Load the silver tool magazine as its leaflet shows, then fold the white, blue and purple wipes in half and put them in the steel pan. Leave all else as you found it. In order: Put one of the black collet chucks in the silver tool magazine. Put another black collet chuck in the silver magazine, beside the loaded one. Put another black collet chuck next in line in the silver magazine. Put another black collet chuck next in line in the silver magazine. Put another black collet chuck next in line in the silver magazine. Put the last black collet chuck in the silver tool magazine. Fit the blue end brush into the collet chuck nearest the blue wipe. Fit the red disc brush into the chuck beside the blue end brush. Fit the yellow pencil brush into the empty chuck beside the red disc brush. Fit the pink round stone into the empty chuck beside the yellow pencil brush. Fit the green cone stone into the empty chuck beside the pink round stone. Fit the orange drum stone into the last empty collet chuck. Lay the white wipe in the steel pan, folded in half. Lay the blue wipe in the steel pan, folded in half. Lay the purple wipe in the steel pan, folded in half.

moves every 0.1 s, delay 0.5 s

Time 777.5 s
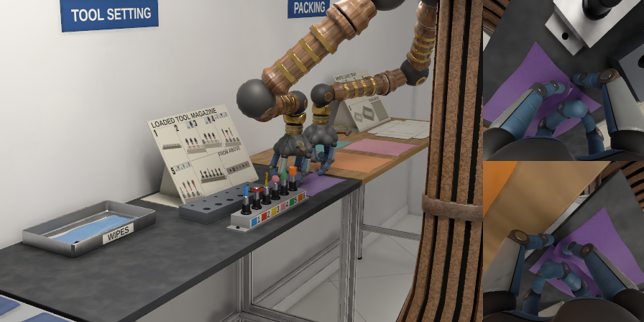C514 R570654842498600503446501416000t500460679i510500679m500474613r455500679e665567883 L542654799497600500446498416000t500540679i510500679m500526613r455500679e512565702

hold
hold
Lr508500500
Lr507500501
Lr507500501
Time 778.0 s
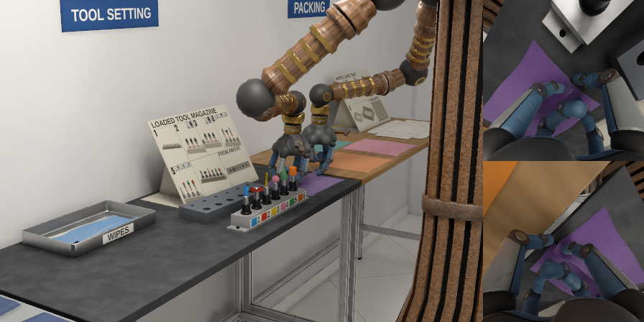C514 R570654842497600503446501416000t500460679i510500679m500474613r455500679e665567883 L542654799497600500446498416000t500540679i510500679m500526613r455500679e511565702

Lr507500501
Lr507500501
Lr507500501
Lr507500500
Lr507500500
Lr507500500
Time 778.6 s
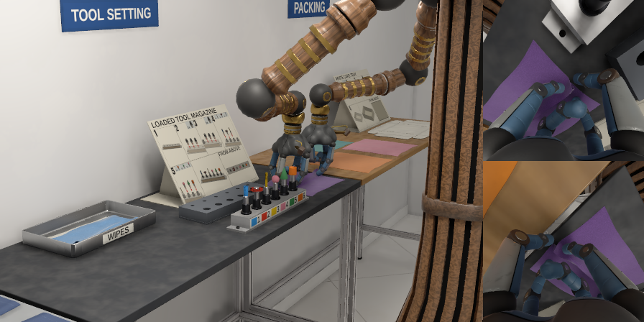C514 R570654842497600503446501416000t500460679i510500679m500474613r455500679e665567883 L542654799497600500446498416000t500540679i510500679m500526613r462500680e511565702

Lr507500500
Lr507500500
Lr507500500
Lr507500500
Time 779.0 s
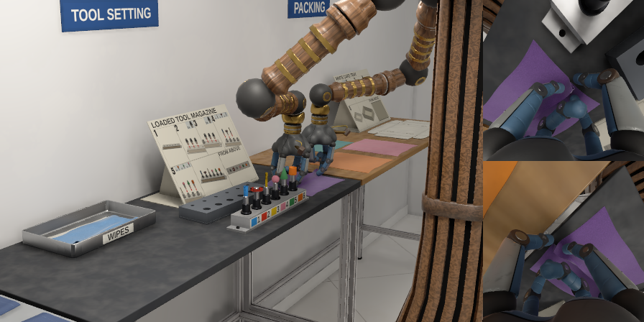C514 R570654842497600503446501416000t500460679i510500679m500474613r455500679e665567883 L542654799497600500446498416000t500540679i510500679m500526613r468500682e511565702

Lr509500498
Rr506500501 Lr511500497
Lr512500496
Lr512500496
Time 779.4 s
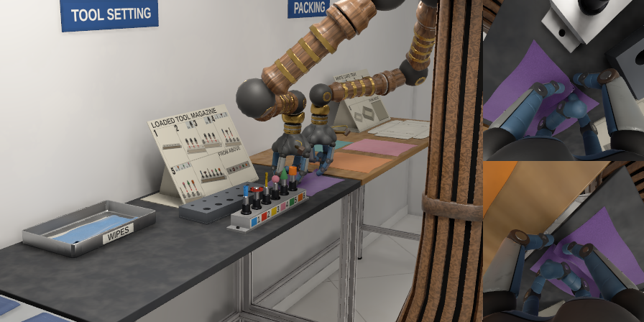C514 R570654842497600503446501416000t500460679i510500679m500474613r455500679e665567883 L542654799496600500446498416000t500540679i510500679m500526613r473500683e511565702

Rr506500501 Lr510500496
Rr506500501
Rr506500501
Rr506500501
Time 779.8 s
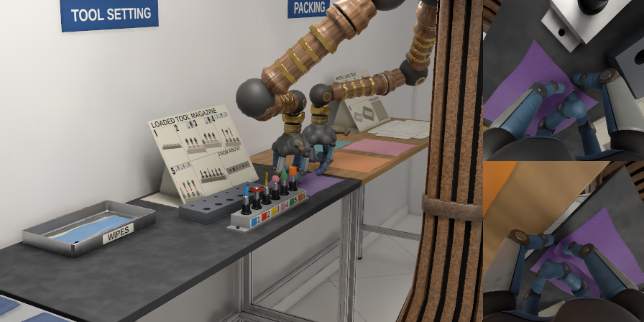C514 R570654842497600503446501416000t500460679i510500679m500474613r458500680e665567883 L541654800496600500446498416000t500540679i510500679m500526613r478500683e511565702

Rr506500500
Rr506500500
Rr506500500
Rr506500500
